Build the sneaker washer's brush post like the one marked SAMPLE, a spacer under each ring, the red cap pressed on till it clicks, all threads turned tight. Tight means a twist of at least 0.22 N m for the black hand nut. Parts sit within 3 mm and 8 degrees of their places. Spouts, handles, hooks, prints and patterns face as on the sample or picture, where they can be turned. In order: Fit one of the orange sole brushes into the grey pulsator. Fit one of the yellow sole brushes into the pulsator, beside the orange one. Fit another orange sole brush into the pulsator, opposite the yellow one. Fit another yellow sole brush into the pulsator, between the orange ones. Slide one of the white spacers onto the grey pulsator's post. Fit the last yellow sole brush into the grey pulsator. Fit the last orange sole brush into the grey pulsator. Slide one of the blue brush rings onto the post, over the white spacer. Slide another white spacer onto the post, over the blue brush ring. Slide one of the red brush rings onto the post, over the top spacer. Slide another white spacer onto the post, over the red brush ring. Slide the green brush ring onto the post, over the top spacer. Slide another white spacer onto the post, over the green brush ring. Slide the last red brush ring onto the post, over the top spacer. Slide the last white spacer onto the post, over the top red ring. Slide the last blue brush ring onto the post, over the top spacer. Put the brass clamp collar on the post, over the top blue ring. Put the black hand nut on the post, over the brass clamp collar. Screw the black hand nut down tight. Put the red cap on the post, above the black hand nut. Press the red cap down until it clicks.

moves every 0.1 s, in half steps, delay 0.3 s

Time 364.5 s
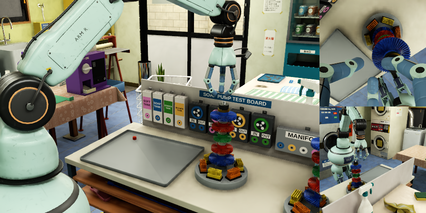C519 R549579514500600500476500403028t500477646i519511645m482511646e478493469

R420552575501478499500t500504499i494497498m505497498
R417554572503476500500t500496502i505503503m494503503
R414554566501474501500
R412558566500472500500
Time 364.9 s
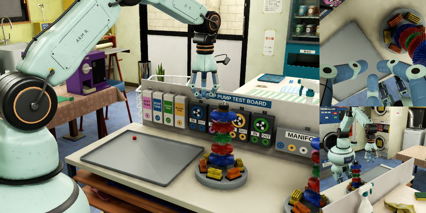C519 R536588530500600499489499401015t500483644i513507644m488507644e473496477

R413558565500474500500
R412558563501474501500
R412558563501474501500
R413556562501474501500
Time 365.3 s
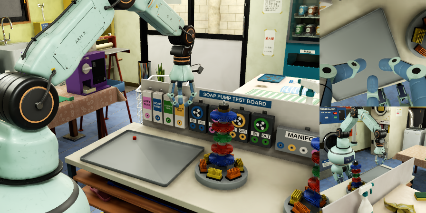C519 R517601546500600499508499400024t500480646i517510646m483510646e467499486

R410558565501474501500
R413556565501478499500
R415556564501480499500
R418560558501482501500
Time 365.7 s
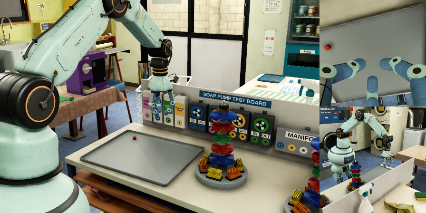C519 R497614561500600499528499404025t500479646i518510646m482510647e460505496

R425564554501484501500
R445558541501488501500
R471548521
R491532508501498499500
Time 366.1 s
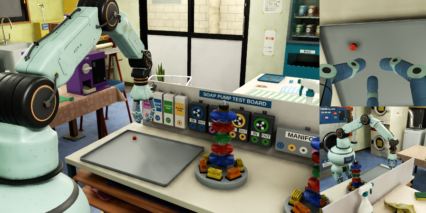C519 R478627575500600499543499410025t500479646i518510646m482510647e452516507

R499514501501498499500
hold
R501500499
hold
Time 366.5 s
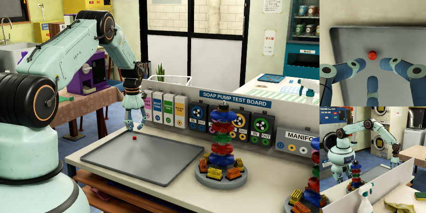C519 R470637581500600499549499413025t500479646i518510646m482510647e449525512

hold
R501518501
R501536501
R501540501
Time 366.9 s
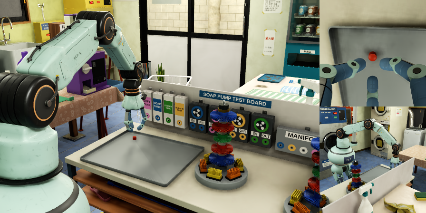C519 R470638580500600500549500413025t500479646i518510646m482510647e449525512

R500532500
R500526500
R500518500
R500510500
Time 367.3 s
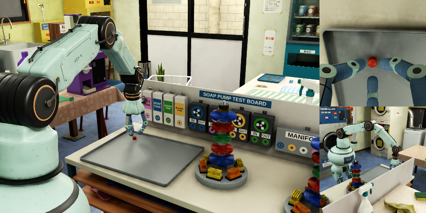C519 R471643581500600500549500413025t500479646i518510646m482510647e449529513

hold
hold
hold
Rt500505500i496498500m504498500
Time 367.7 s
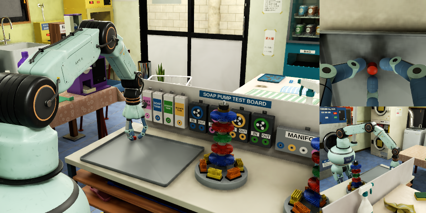C519 R471648581500600500549500413025t500479646i518510646m482510647e450532514

hold
Rt500505500i496498500m505498500
Rt500505500i496497500m505498500
Rt500505500i496497500m504497500
Rt500500499i495497500m500499500
Rt500503498i496498497m504497497
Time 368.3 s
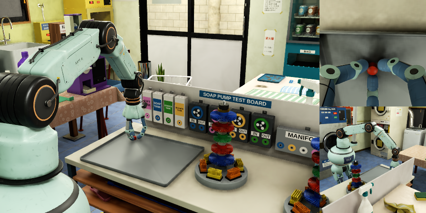C519 R471648581500600500549500413017t500484646i515509647m485508647e450532514

Rt500506497i492496495m509495495
R500494500t500506498i495498497m507497497
R500478500t500505498
R501458499i496497498
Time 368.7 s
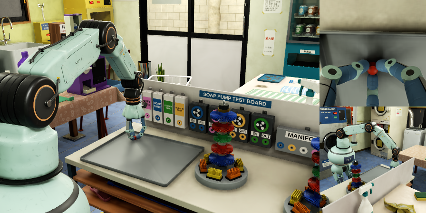C519 R471648581500600500549500413014t500485647i512507648m486508647e450532514

R503440497
R515426487499496501500
R536418465499492501500
R554420446500490500500
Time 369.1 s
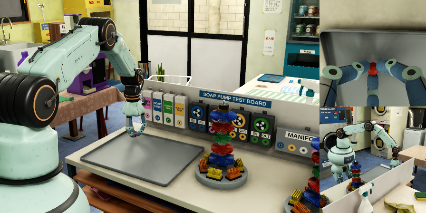C519 R471643581500600500549500413013t500487646i512507647m487508647e449529513

R566428435500490500500i494497497m507496497
R569438433499488501500t500505498m507495496
R570440431499486501500t500506497i493496496m508495495
R572438430500484500500i492495496
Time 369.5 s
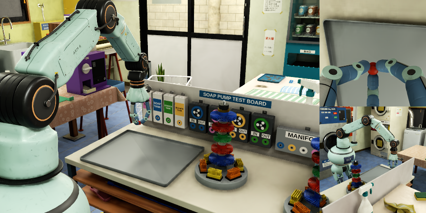C519 R478626574500600500553500415013t500487646i512507647m487508647e452514506

R573438429500484500500
R570440431497484500500i493496496m508495496
R570438431497484500500
R570438431500482500500
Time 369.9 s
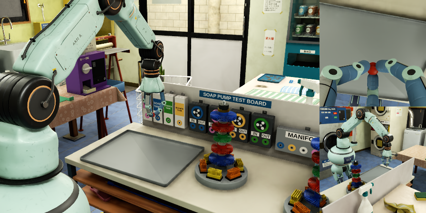C519 R494612558500600501562501422012t500487646i512507646m488507646e458500494

R570440431500482500500
R572440430497484500500
R570442431497484500500
R573442432500484500500
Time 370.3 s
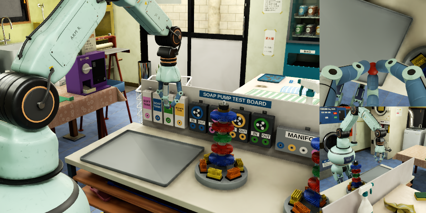C519 R509598543500600501572501430012t500487646i512507646m488507646e462492483

R576444429500486500500
R575446427499486499500
R575450427499486499500
R573458432500490500500
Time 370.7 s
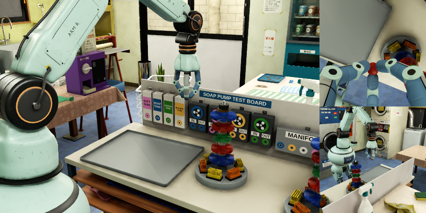C519 R525585527499600500580501440012t500487646i512507646m488507646e466487473

R570466434500492500500
R557480446497494500500
R539492462497496500500
R522498480
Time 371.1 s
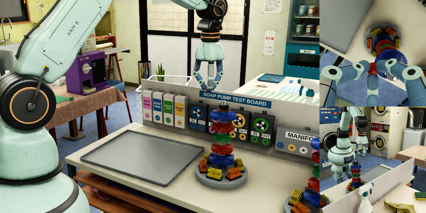C519 R542573510500600500585501448012t500487646i512507646m488507646e471486465

R509498492
hold
hold
hold
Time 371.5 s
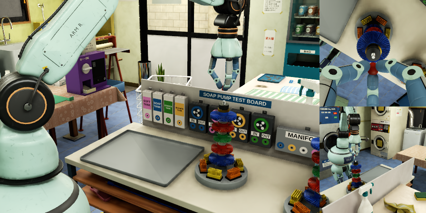C519 R551570501499600500587500451012t500487646i512507646m488507646e476488462

R499522501501500499500t500508496i491495495m510494494
R497542503i490494495m511494494
R499542501
R501528501
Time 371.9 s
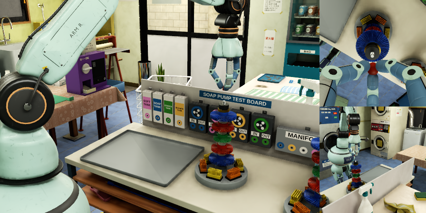C519 R551570501500600499587500451012t500487646i512507646m488507646e476488462

R500518500
R499512501
R500510500
R500510500
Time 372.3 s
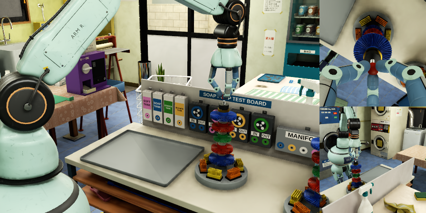C519 R551578501500600500587500451012t500487646i512507646m488507646e477489463

hold
R500502500
hold
hold
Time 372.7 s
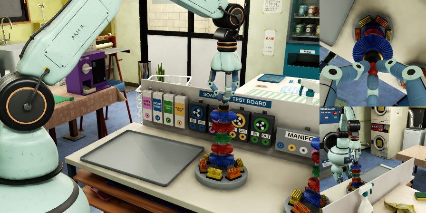C519 R551581501500600500587500451012t500487646i512507646m488507646e477490463

Rt500504498i495497497m505497497
Rt500501500i499500500m501500500
Rt500498500i502501500m498501500
Rt500496500i503502500m497502500
hold
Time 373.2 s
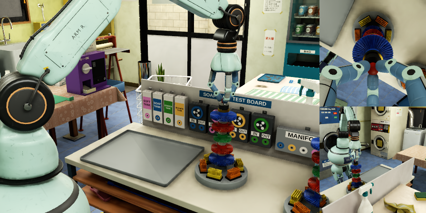C519 R551581501500600500587500451012t500487646i512507646m488507646e477490463

Ri502501500
Rt500499500
Rt500499500i501501500
R500494500t500499500
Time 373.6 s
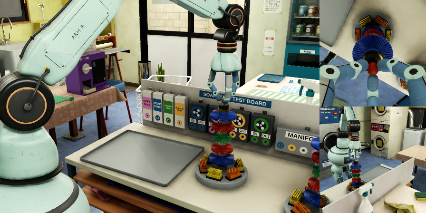C519 R551581501500600500587500451019t500483646i515508646m485509646e477490463

R500484500
R500480500t500504500i496498500m504498500
R501484499
R501490499t500504500i496497500m504497500
Rt500504500i496497500m504497500
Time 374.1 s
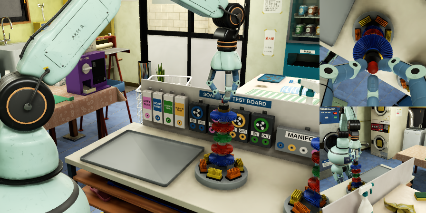C519 R551579501500600500587500451021t500482646i516510646m484510646e477489463

Rt500504500i496497500m504497500
Rt500504500i496498500m504497500
Rt500504500i495498500m504497500
Rt500504500i495498500m505498500
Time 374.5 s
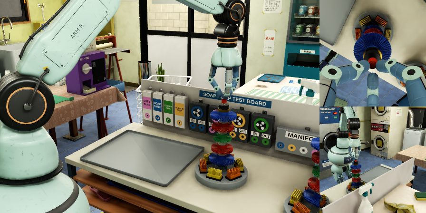C519 R551577501500600500587500451011t500487646i512507647m488507647e476489463

Rt500504500i495497500m505498500
R500502500t500502500i498499499m502499499
R500506500t500504498i494496496m507496496
R500510500t500505498i493496496
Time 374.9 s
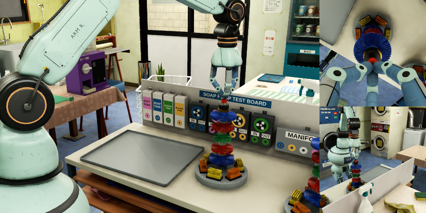C519 R551577501500600500587500451001t500491647i507504647m493504647e476489463

R500514500t500505498
R499520501
R499526501t500507497i491495495m510495495
R500532503
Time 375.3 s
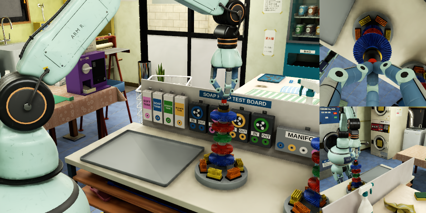C519 R551578501500600500587500451000t500492647i506504647m493504647e477489463

R500536503
R500538503
hold
R500532503
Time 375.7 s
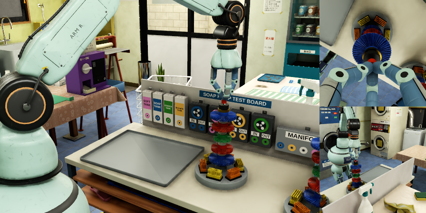C519 R551579501501600500587499451000t500492647i506503647m493503647e477489463

R500520503
R500508503
R500494503
R499490501
R500492500i491494495
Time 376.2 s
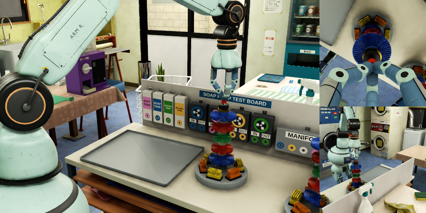C519 R551578501501600500587499451000t500493647i506503647m493503647e477489463

R500496500t500507496i489494494m511494494
Rt500508495i488493493m512493493
Rt500509495i487492492m513493492
R500496500t500506496i491494493m510495493
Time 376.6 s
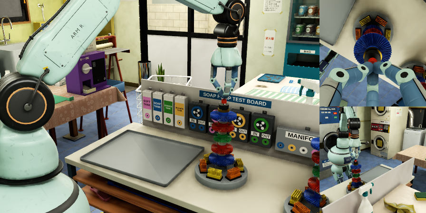C519 R551577501500600500587500451000t500493647i506504647m494503647e476489463

R500486500t500493499i503502498m497502498
R500474503t500480500i518510500m482510500
R500466506t500476500i522513500m478513500
R499462514
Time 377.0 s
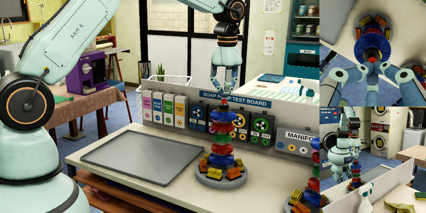C519 R551576501500600500587500451000t500493647i506503647m494503647e476489463

R499458523i510506500
R500460533t500497500
R499466544
R500472548
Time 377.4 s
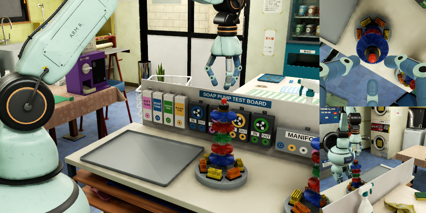C519 R551568504500600500587500451045t500469646i526515646m474515646e475488463

R499476544
R499480538
R500484530
R502488523
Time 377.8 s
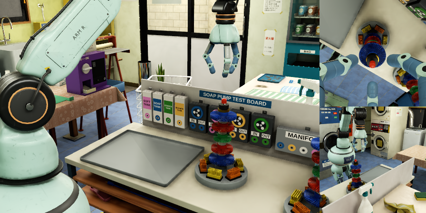C519 R551561513500600500587500451050t500467646i528516646m472516646e476491467

R499492517
R498496510
R500498503
hold
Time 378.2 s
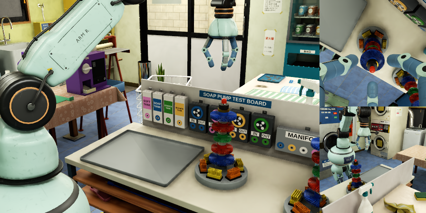C519 R551557519500600500587500451050t500467646i528516646m472516646e478495470

hold
hold
hold
hold
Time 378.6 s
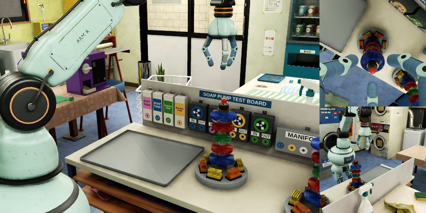C519 R551557520500600500587500451050t500467646i529516646m472516646e478495471

hold
hold
hold
hold
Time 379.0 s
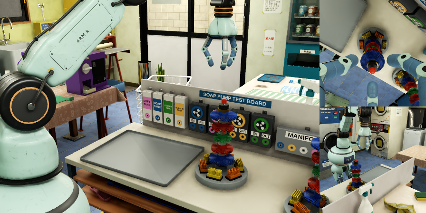C519 R551557520500600500587500451050t500467646i529516646m472516646e478495471

hold
hold
hold
hold
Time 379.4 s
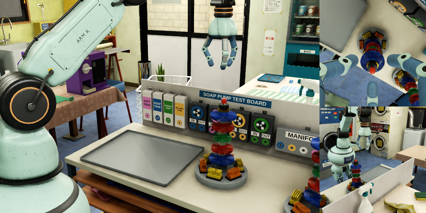C519 R551557520500600500587500451050t500467646i529516646m472516646e478495471

done
